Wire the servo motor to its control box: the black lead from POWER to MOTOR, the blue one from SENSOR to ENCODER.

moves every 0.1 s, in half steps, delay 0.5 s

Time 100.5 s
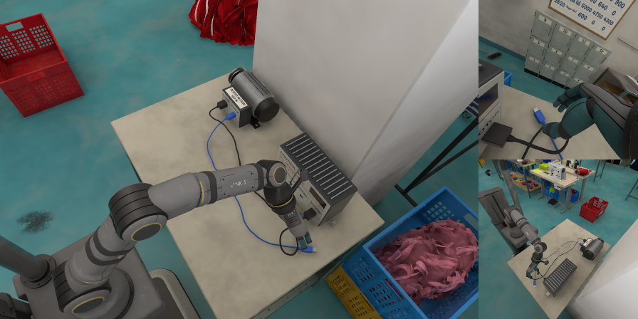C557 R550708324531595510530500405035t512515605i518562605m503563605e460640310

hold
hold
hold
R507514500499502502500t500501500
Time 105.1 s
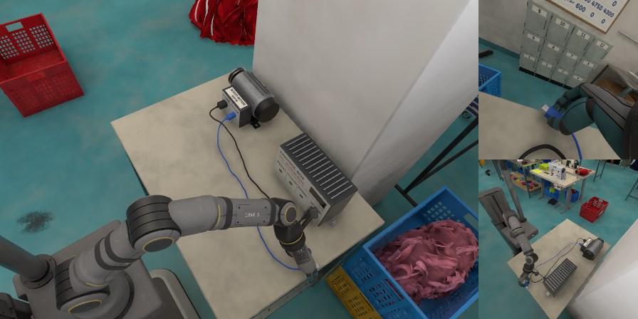C557 R553722305532594509528500404012t512529603i517553605m503553604e461639304

R435474589499486502500t506525489i494486494
R450480600499484502500t507522491i494488495m500490496
R463488605499484502500t507520492i495488495m500491497
R477494610499484502500t506514496i497492497m500494498
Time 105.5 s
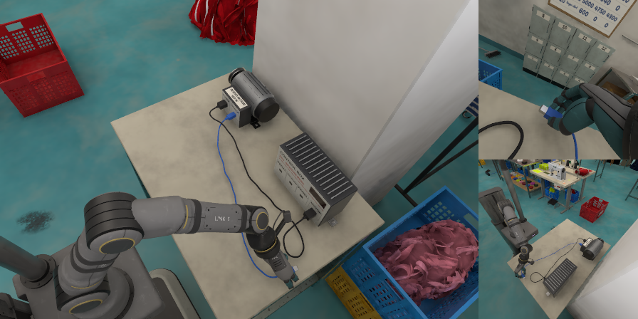C557 R536717305531594512537500407011t511529603i523550604m504554605e447629301

R489500612499484502500t504512497i498492498m500496499
R499502614500484500500t503511496i499492497m500497499
R512508614500484500500t502511496i500492497m500498499
R523512610500484500500t502512496i500491497
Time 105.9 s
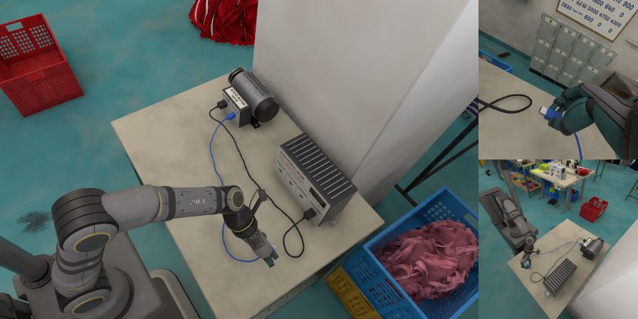C557 R526713317530594514544499410011t510528603i520551604m504554605e441627301

R529514594500486500500t502516494i499489496m500496498e544536541
R532514577500488500500t503523491i499484494m500493498
R527512553500492500500t503524489i499483493m500493497
R522510537501494498500t503525489i499482493m500492497
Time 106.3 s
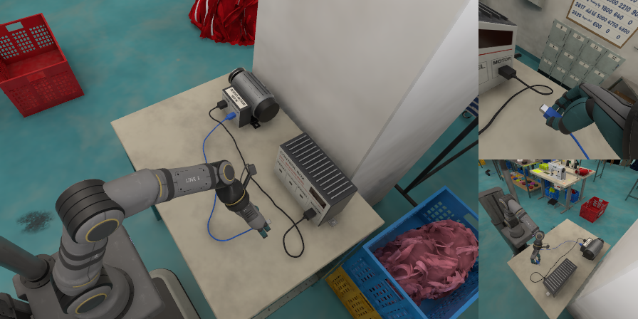C557 R523713338528595516553499415012t513527604i517553605m504552605e444630308

R513506522t503524490
Rt503520492i499485494m500494497
Rt502514495i500489496m500496498
R502498501t502513496i500490497m501497499
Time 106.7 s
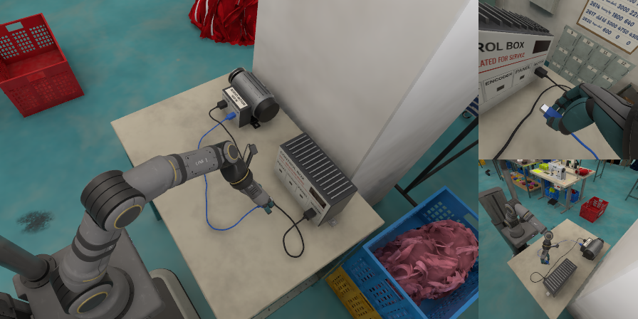C557 R528715354526595517559498419012t513528604i518552605m504552605e451636315

Rt501512496i500491497
Rt501511496m500498499
Rt501511497
Rm500497499
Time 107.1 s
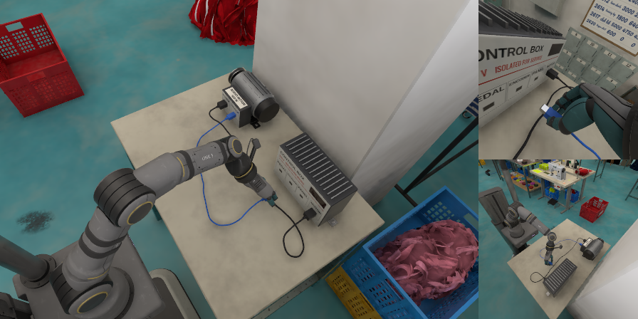C557 R530716358526595518561498421011t513528604i517552605m503552604e453638317

Rt502514496i500490497m500496499
Rt502515495
Ri500489497
Rt502513496i499490497
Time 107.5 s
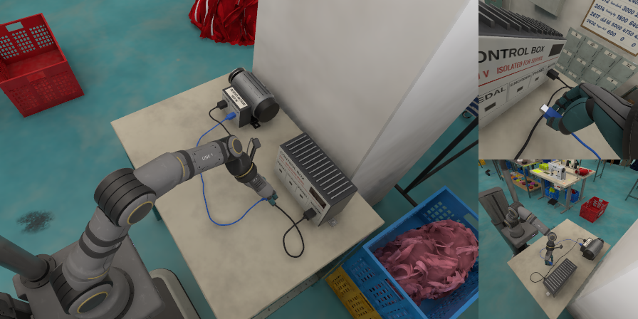C557 R530716358527595518561498421012t513527604i517552605m503552605e453638317

R509500502502498501500t501512497i499491497
R521500508t501511497m501497499
R535500516t501510497i500492497
R546500522502500501500t501509497i500493497
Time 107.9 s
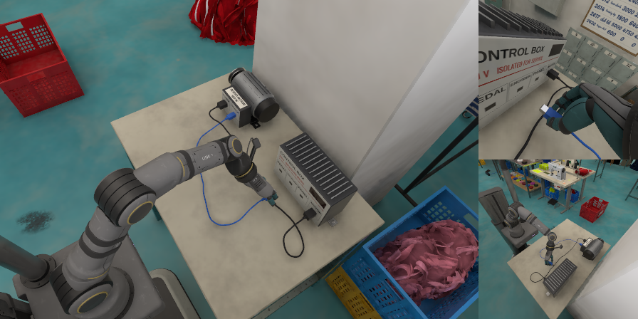C557 R530716358527595518561498421012t513528604i518552605m503552605e452638317

R548500523503500502500t501508497i500494498m500498499
R543500523t502510497
R534498518502498501500t502513496i500491498m500497499
R525498514t503519493i499487495m500494498
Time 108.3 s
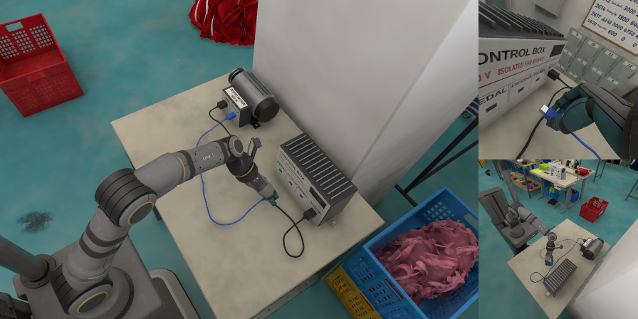C557 R532716359526595519561499421013t512527604i517552605m503552605e454639317

R517498510t502516494i499488496m500495498
R514498508t502512496i499491497m500496499
R511500506t502511497i500492497m500497499
R509500504
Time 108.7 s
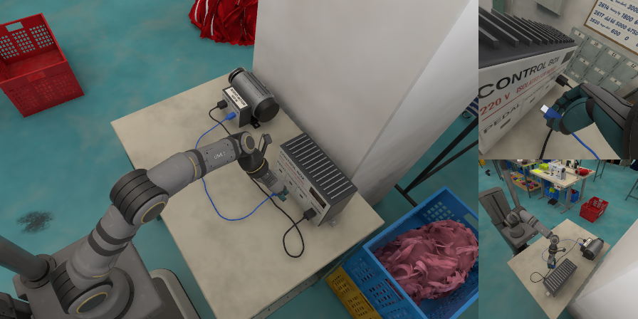C557 R538716362525595520561500421013t512527604i518552605m504552605e458644320

R508500503
Ri499493498
R505500504t503513496i499492497
R503500502t503514496i499491497
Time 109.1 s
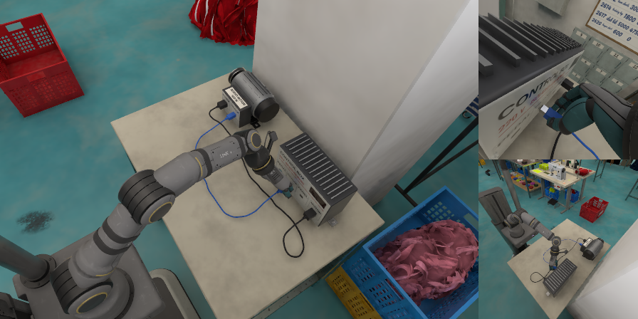C557 R542716365524595520562501421012t512527604i517552605m503552605e460647321

Rt503515495i500490496m501496498
hold
Rt504515495i500490497
Rt504516494i500489496m500495498
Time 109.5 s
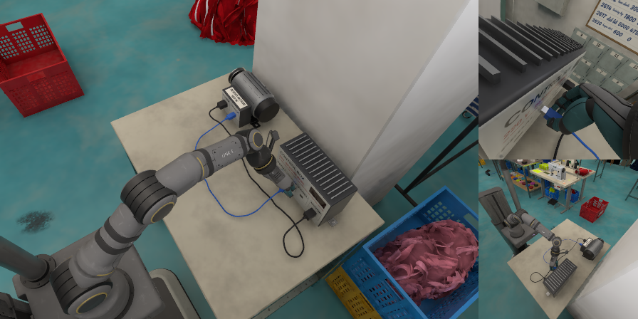C557 R543716365525595520562501421013t511527604i517552605m503552605e461648322

Rt504518494i499488496m500494498
Rt504517494
Rt505521492i499486494m500493497
R502500504501502498500t506530486i499479491m500490496
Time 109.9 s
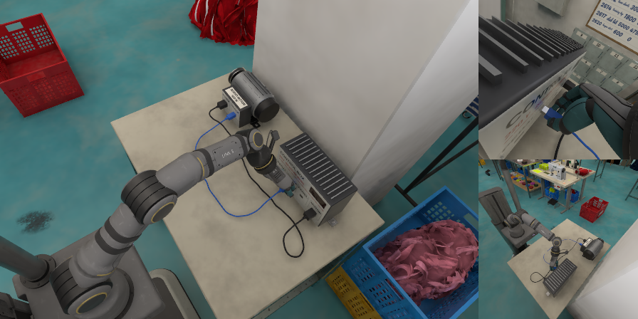C557 R543716365525595520562501421012t511527604i518552605m504552605e461648322

R505500506501504498500t506531484i500479490m500489495
R507500510500506500500i498479490
R509500514500508500500t507531484i497479490
R510502513
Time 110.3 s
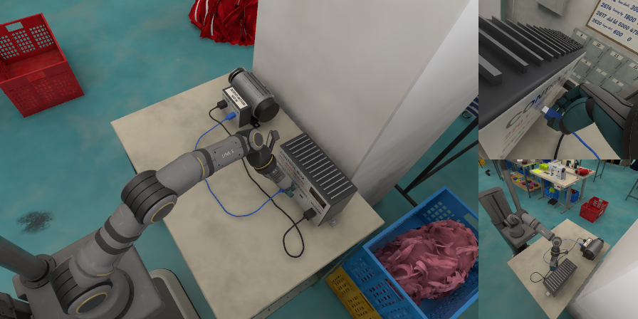C557 R543716365525595520562501421012t511528604i517552605m504552605e461648322

R512502511502506501500
R514502515503504500500
R515504516
R516504519501502498500t507531484
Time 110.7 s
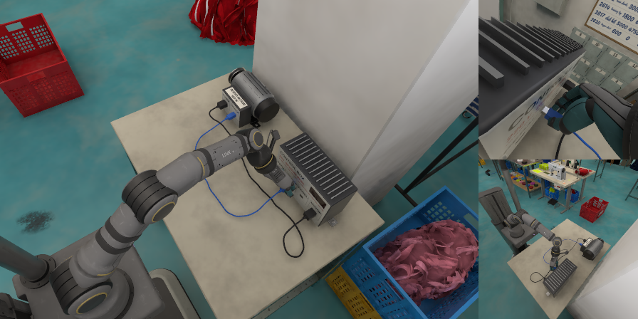C557 R544716366525595519560500420011t511529604i516552605m502552605e462650323

R517504520
R516504522
hold
R514504518
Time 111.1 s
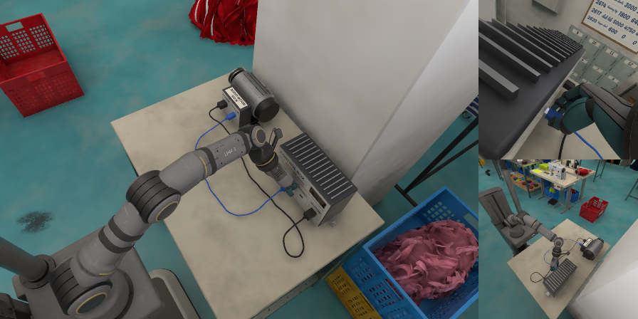C557 R544716366526595518556501417011t510529604i519552605m502553605e463652325

R515504514
R516506512501492498500
R516504509501488498500
R512504507501486498500
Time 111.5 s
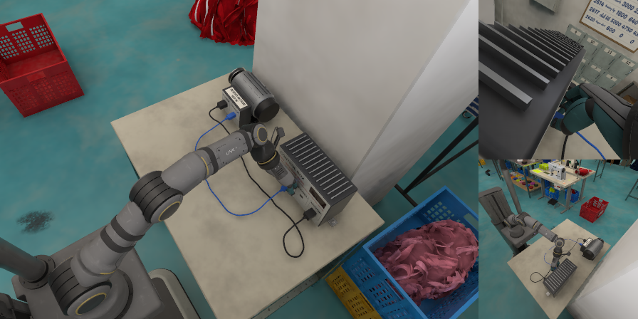C557 R545716367526595517555500416010t506530603i518552605m502553605e463654326

R509504504503488500500
R508502503503490500500
R506502502501492498500
R506502502
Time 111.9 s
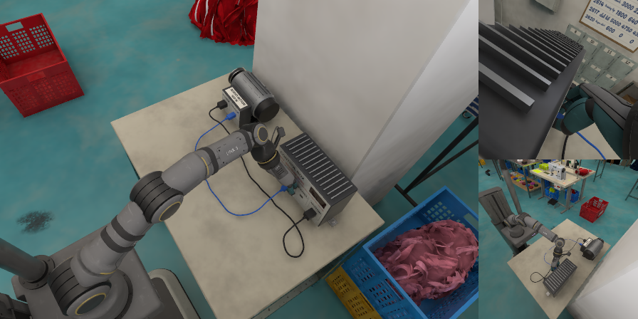C557 R545716367526595517555500417010t505530603i518552605m502553605e464655326

R506502502501494498500
R508502503501496498500
hold
hold
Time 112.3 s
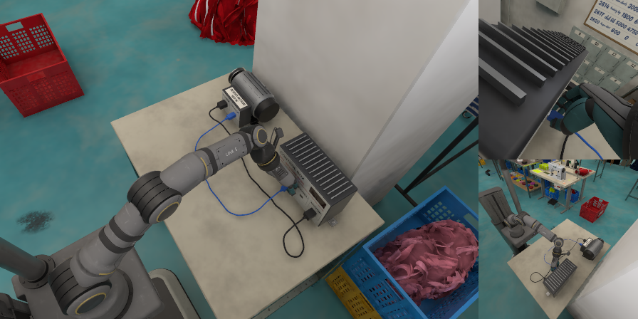C557 R545716367524595519560501420011t507529603i518552605m502553605e463651324

Rt506524490i498484494m501492497
Rt502509497i499494498m500497499
Rt500499500i501500500m500501500
Rt501499500i501501500m500501500
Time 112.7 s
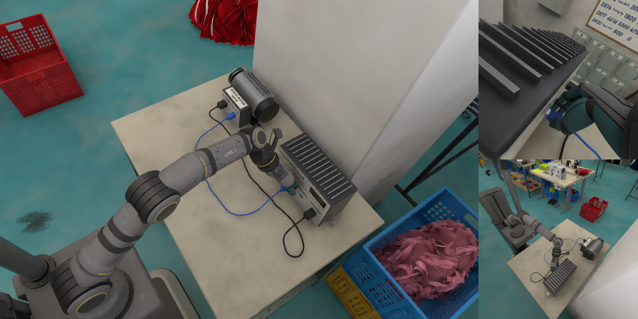C557 R545716367525595520561501421011t508529604i519552605m502552605e462650323

Rt501499500i501502500m500502500
Rt501499500i501504500m500503500
Rt502494500i501508501m500506500
Rt504494500i501510501m501504500
Rt504496500i501511501
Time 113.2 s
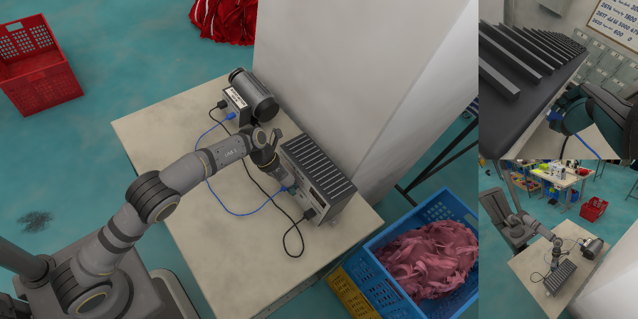C557 R545716367525595520562501421014t506526604i518552605m502553605e462650323

Ri501512501
R506500499500500500500t502500501i501512502
R501500496500506500500i501512502
R496500492500510500500
R492502491500514500500
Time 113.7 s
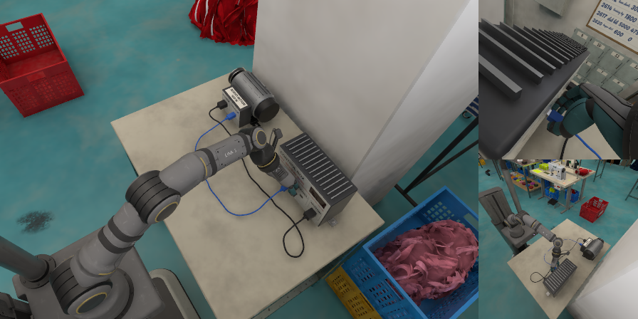C557 R545716367525595520562501421024t510520604i518554604m503558605e462651323

R489502492500514500500
R490502493i500495500
R494500495500508500500i500492500
R496500495i500492500
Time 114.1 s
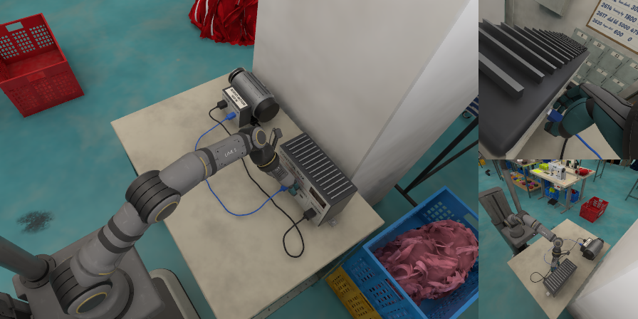C557 R545716367525595520560501420029t512520605i517563605m503559605e462651323

hold
hold
hold
Rt501504499i500495499m500498500
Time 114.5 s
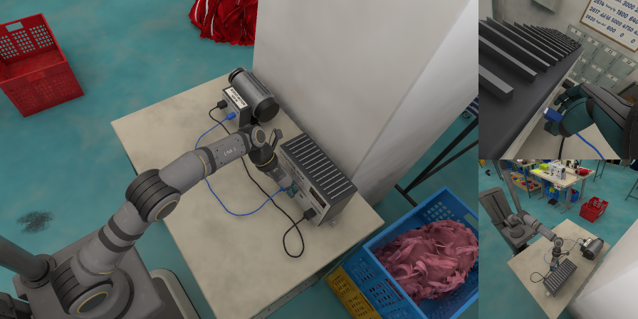C557 R544716366526595518555501416029t512520605i518565606m503559605e462651324

Rt501506499i500493499m500496500
Rt500505500
Rt500503500i500496500m500496500
Rt500503500i500496500m500496500
Rt500499500i500501500m500496500
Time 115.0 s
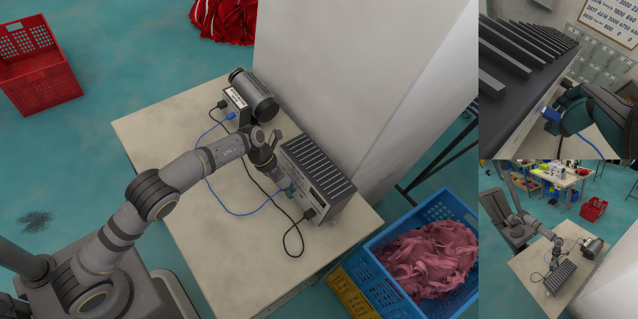C557 R543716365527595518553501415026t512520605i518559606m503559605e462650324

hold
Rt501513496i499492497m500497498
Rt503526490i499483494m501494497
Rt504533484i499479491m501490495
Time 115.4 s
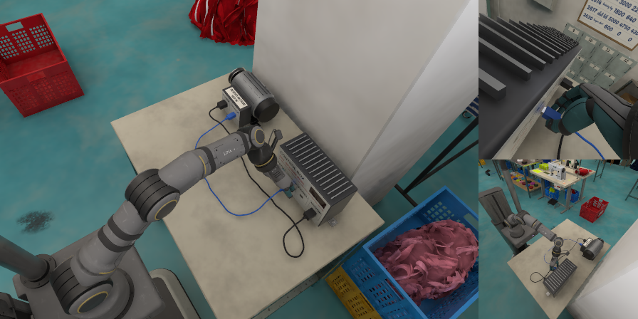C557 R543716365527595518553501415016t513525604i518552605m503554605e462650324

hold
R502498501500502500500i499479490m500489495
R503500502500506500500
R504500505500508500500
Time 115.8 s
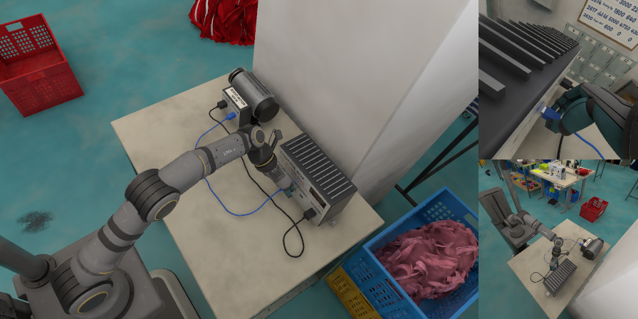C557 R543716365527595518553501415013t513526604i518551605m503552605e462650324

R507500508500508500500
R510500510500506500500
R513502512501506498500
R514502515
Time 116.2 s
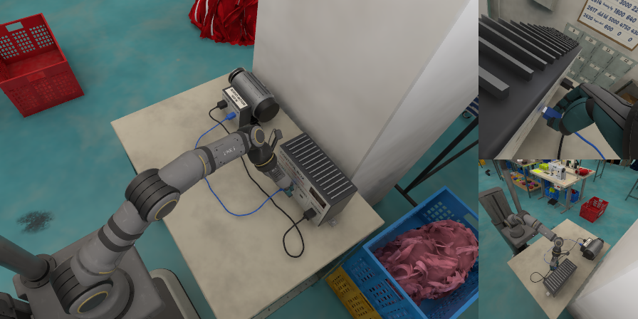C557 R543716365527595517553501415011t512527604i516550605m504552605e462651324

R515502516501502498500
R516502519
R516504519
R514504518
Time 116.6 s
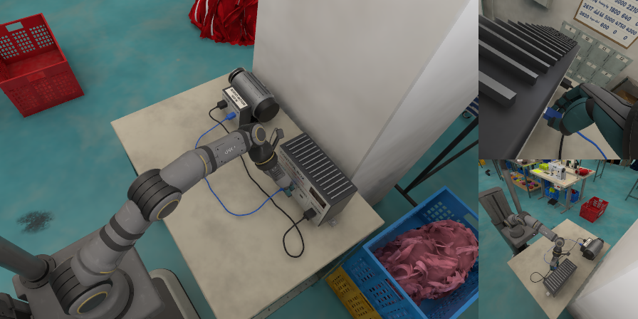C557 R544716366527595516549500413011t510528603i518550605m503552605e463654326

R511504516
R510504513
R512504511
R512504507503494500500
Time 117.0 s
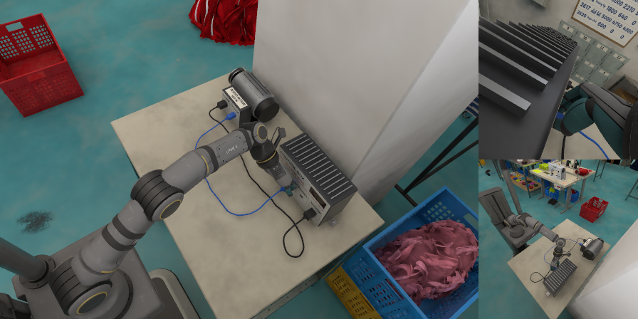C557 R545716367528595515547500412010t507529603i518551605m503553605e464657328

R512504504503490500500
R509504502501488498500
R506502499501490498500
R504502498500492500500
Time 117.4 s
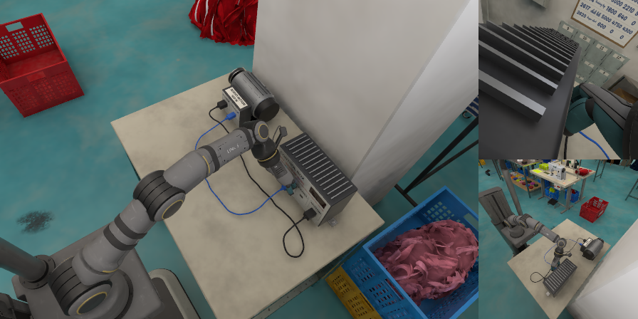C557 R545716367528595515547500412010t506529603i518551605m503553605e464658328

R502500497500494500500
R502500497500494500500
hold
hold
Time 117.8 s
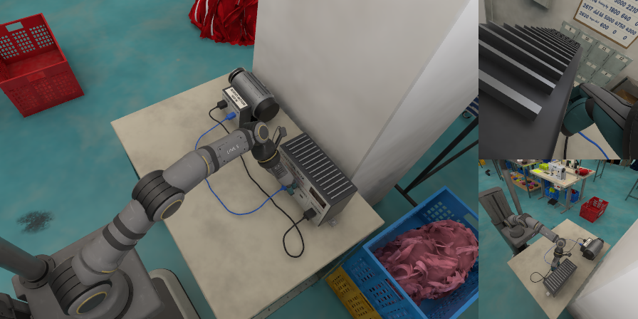C557 R545716367528595516550500414011t507529603i518551605m503553605e463655327

Rt507530485m500490496
hold
hold
hold
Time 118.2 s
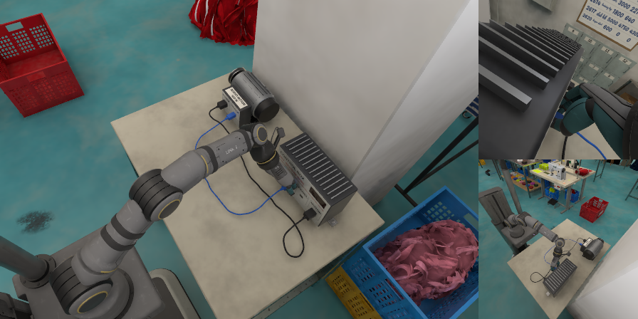C557 R545716367527595517553500415011t508528603i518551605m503552605e463653326

R501502496
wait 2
R500500497
hold
Rt506530485
hold
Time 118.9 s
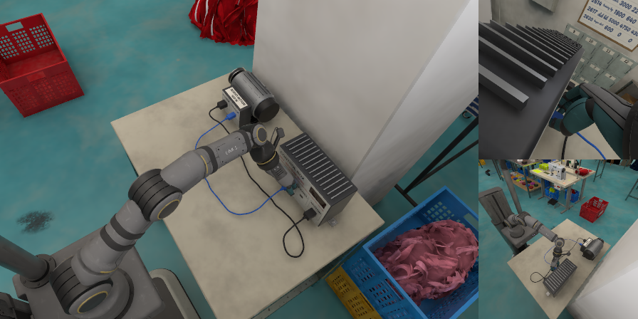C557 R545716367527595517554500416011t508528603i518551605m503552605e462652325

hold
Rt502516494i499489496m501495498
Rt501500500i500499500m500499500
Rt500499500i500501500m500501500
Rt500499500i500502500m499502500
R501500498t500499500i500502500m500503500
Rt500498500i500503500m500503500
Rt502491500i500508500m500508500
Rt503487500i500510500m500509500
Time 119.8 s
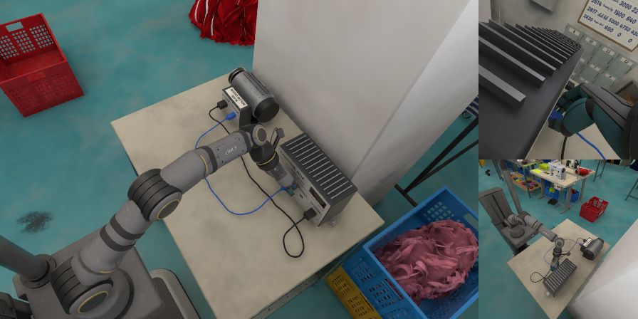C557 R545716366527595517554500416014t509525604i518552605m503553605e462652325

Rt503491501
Rt502497501
Rm501501500
Rt501501500
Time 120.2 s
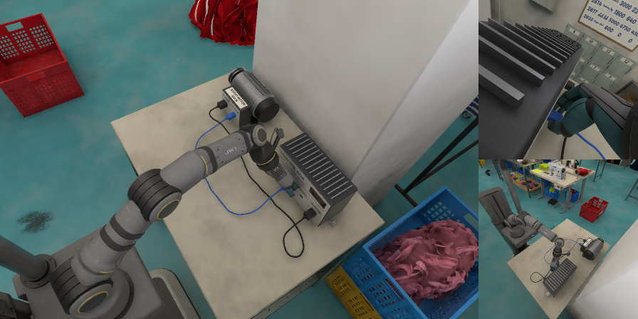C557 R545716366527595517554500416019t509524604i518555605m503556605e462652325

hold
hold
R497494498
R492484494
R478468486
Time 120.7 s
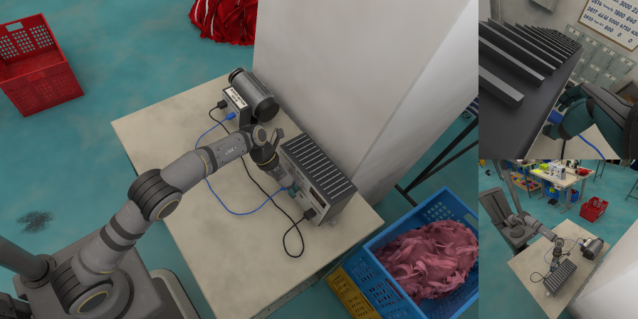C557 R545716366527595517554500416037t512514605i518564605m503564605e462652325

R462446474
R446434465e458430456
R435428456
R429430454
R426434452
R431440455
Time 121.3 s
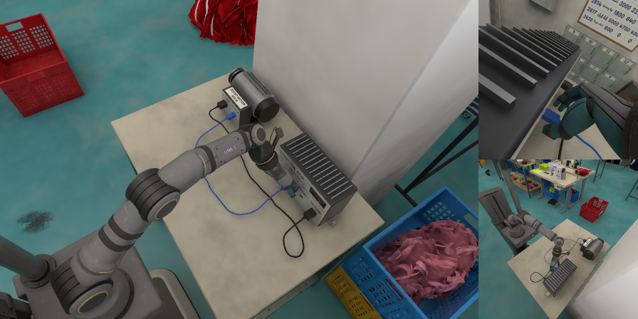C557 R544714366527595517554500416037t512515604i518564605m504564605e461650324

R440448460
R453458469
R467470478
R480480487
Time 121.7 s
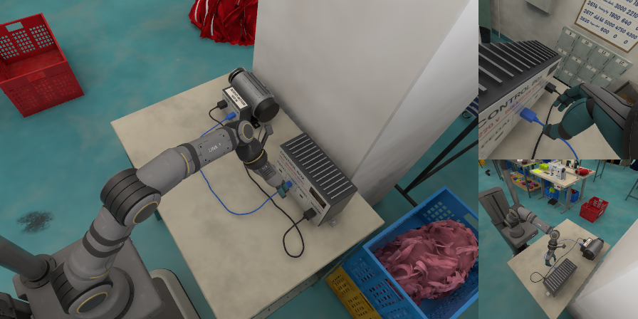C557 R534703359528594518554500416037t512515604i518564605m504564605e453638316

R490488493
R495494496
hold
hold
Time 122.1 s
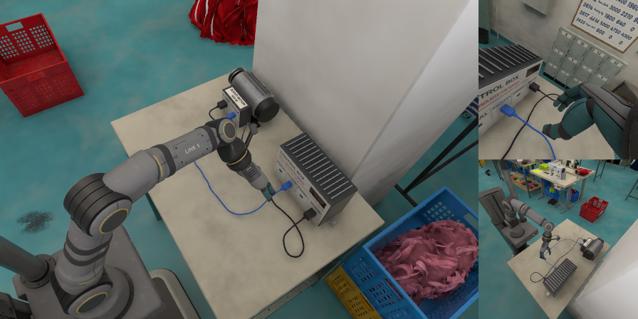C557 R523693352528594518554500416037t512515604i518564605m504564605e442629308

hold
hold
hold
hold
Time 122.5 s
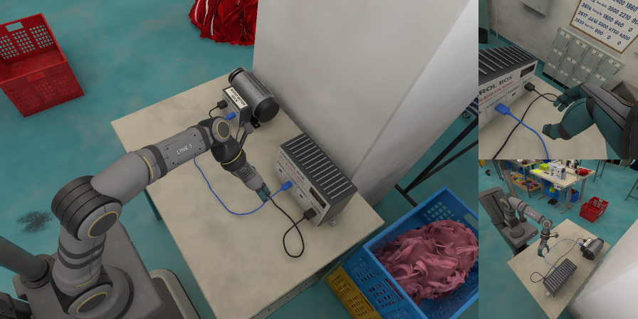C557 R521691351527595517554500416037t512515604i518564605m504564605e441628307

hold
hold
hold
hold
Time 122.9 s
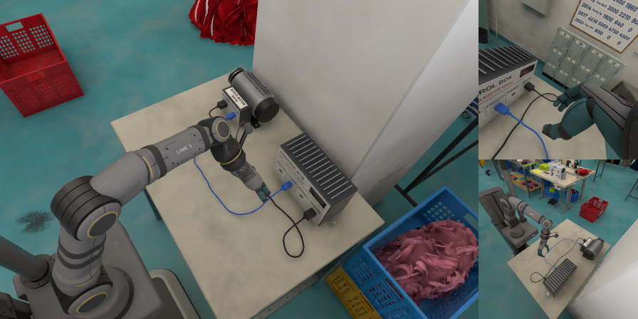C557 R520691351527595517554500416037t512515604i518564605m504564605e441628307

hold
hold
hold
